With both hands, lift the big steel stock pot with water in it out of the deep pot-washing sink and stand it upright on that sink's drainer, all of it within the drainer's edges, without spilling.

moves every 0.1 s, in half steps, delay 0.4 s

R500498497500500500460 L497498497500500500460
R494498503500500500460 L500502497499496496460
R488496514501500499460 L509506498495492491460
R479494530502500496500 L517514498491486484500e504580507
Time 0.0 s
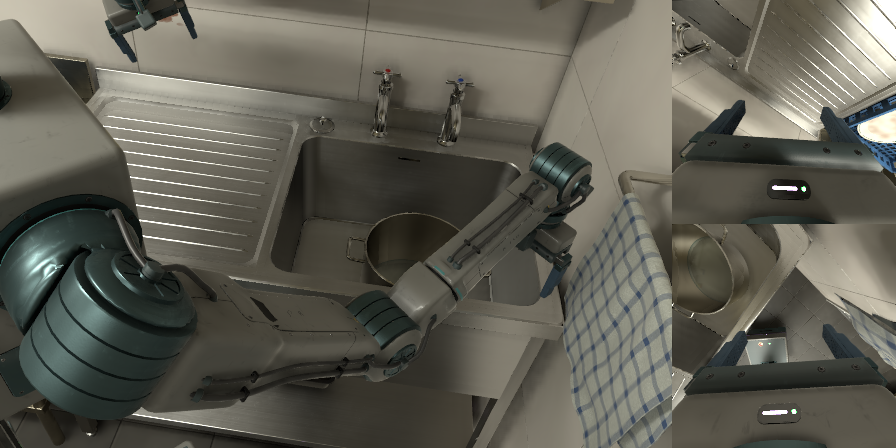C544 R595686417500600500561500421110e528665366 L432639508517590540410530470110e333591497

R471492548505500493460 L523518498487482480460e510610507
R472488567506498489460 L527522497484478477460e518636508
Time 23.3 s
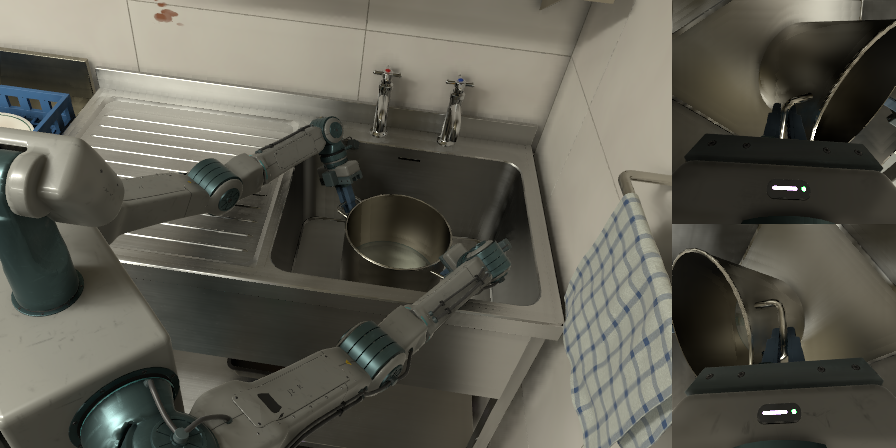C544 R587760479484583553564549441009e530708385 L532761532536584458564446446009e451707486

R496446493 L496448493
R496454496 L497458494
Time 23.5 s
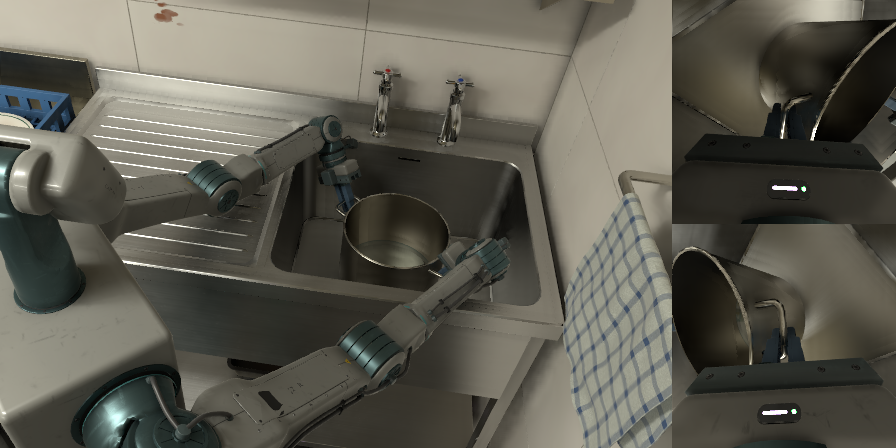C544 R586759479483584552564550441009e530708385 L531760533535584458565446446009e451707486

hold
hold
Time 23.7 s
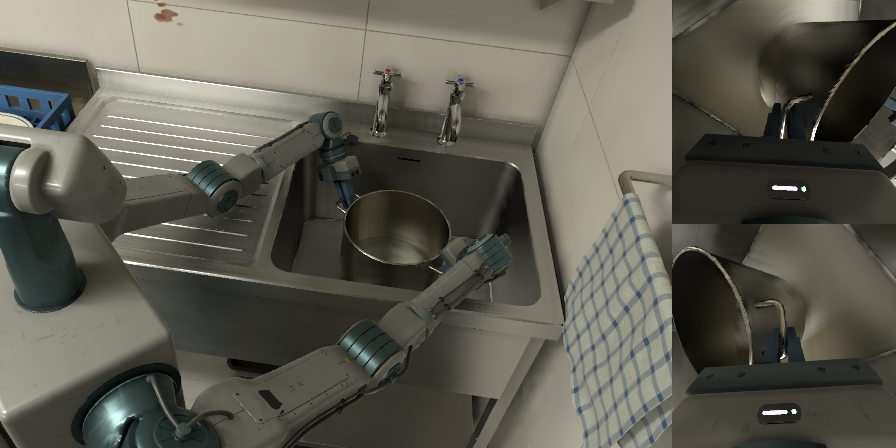C544 R586756479483584552564550441009e529708385 L531757533535584458564446446009e451707486

hold
hold
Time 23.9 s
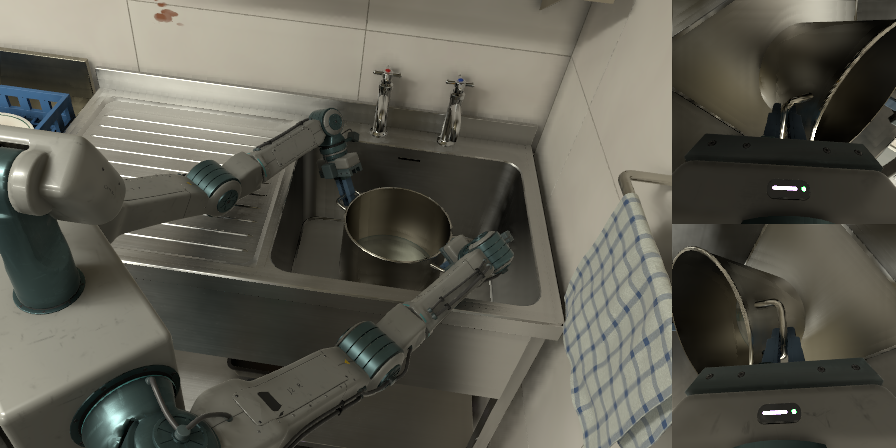C544 R586753479483583552564550441009e530708385 L532754532535584458564446446009e451707486

hold
R493474493 L496474493
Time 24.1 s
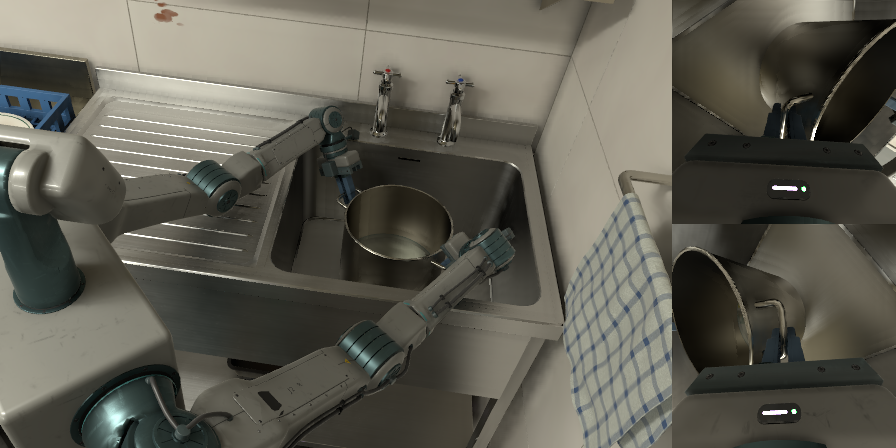C544 R587752479483583553564550442009e530708385 L532754533535584458564446446009e451707486

R493468493e508474503 L496468493e508472503
R493458493e508462503 L496458493e510460505
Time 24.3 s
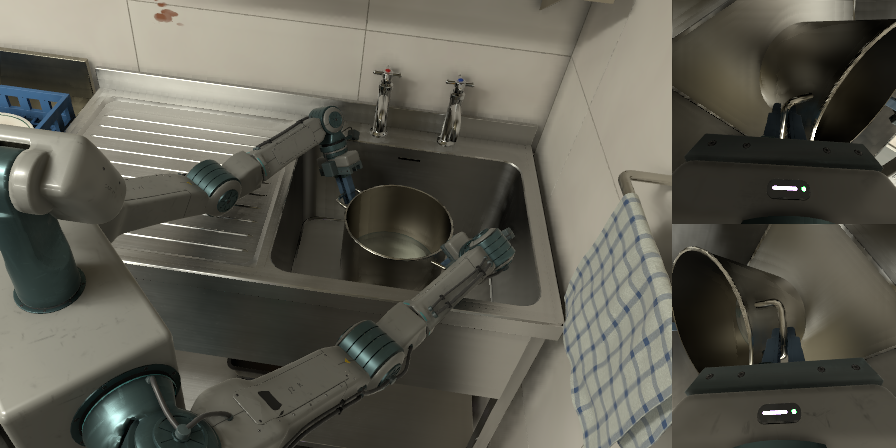C544 R586752479483583553564550442009e530708385 L532754533535584458564446446009e451707486

R493446493e508450503 L496446493e510448505
R495434491e508442503 L496434493e508440503
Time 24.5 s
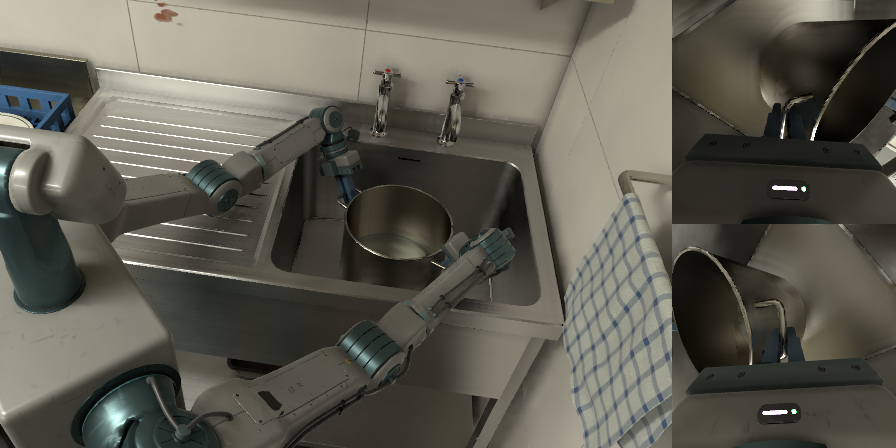C544 R587752479483583553564550442009e529708385 L532754533535584458564446446009e451707486

R495426491e508436503 L495424491e510432505
R495416491e508428503 L496416493e510426505
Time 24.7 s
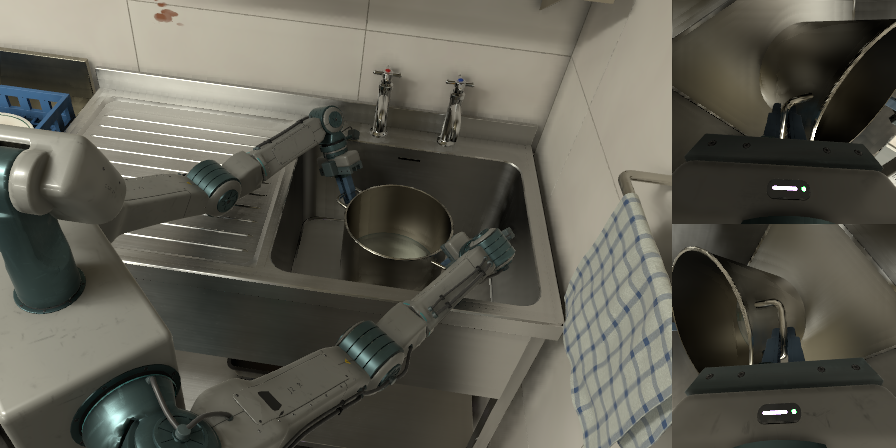C544 R586752479483583552564550441009e530707385 L532754533535584458564446446009e451706486

R495408491e508426503 L496408493e510422505
R493410493e508426503 L496410493e510422505
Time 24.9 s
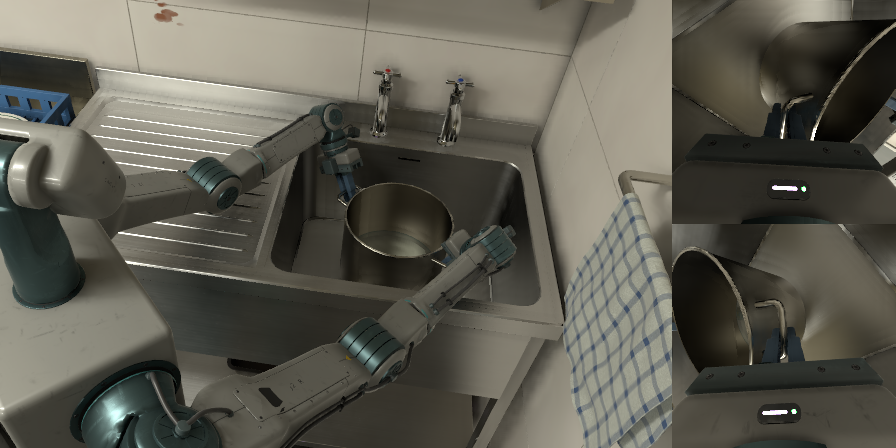C544 R587750479483583552564550441009e530705385 L532752533535584458564446446009e451705486

R492418491e507428502 L495416491e508424503
R492424491e507428502 L495422491e508426503
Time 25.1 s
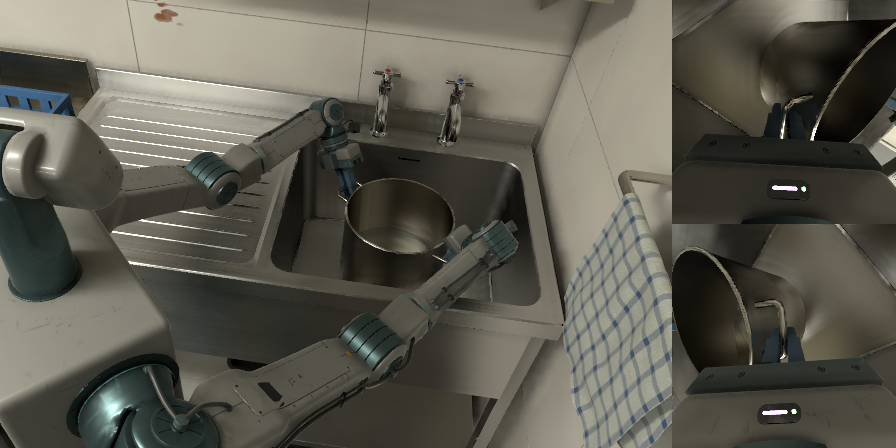C544 R586745479483583553564550442009e530699385 L532746533535584458564446446009e451699486

R492424491e507428502 L495422491e508424503
R493422490e508426503 L495422491e510422505
